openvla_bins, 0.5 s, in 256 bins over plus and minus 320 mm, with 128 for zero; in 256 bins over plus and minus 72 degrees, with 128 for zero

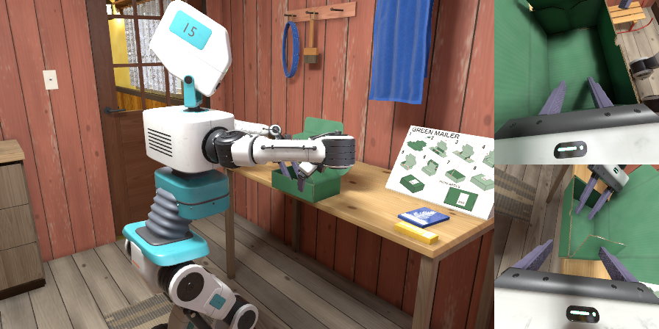R 258 57 1513, 6 49 87, 72 -62 30, 116. L 223 81 1711, 37 90 -22, -80 19 -57, 55. Base. Camera 1357, -1 -96 -29

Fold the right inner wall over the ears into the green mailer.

132 130 147 94 129 141 231 128 128 128 128 128 128 110 128 128 128
